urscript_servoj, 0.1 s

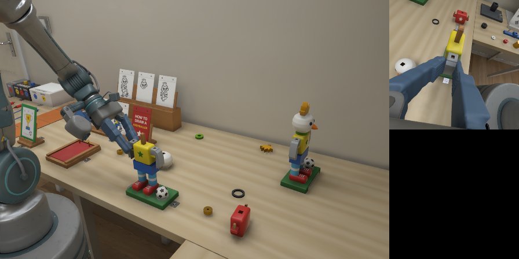R joints -52 2 142 -52 63 -39, 327 101 904, 44 -57 -69, -79 -61 0, 19. Torso joints 28. Camera 258 -709 1329, 29 86 -43, 94 -33 -3
servoj([-0.9126, 0.0400, 2.4807, -0.9035, 1.0967, -0.6834])
rq_move(202)
set_torso([0.028])

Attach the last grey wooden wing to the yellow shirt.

servoj([-0.9111, 0.0505, 2.4850, -0.9094, 1.0865, -0.6721])
rq_move(225)
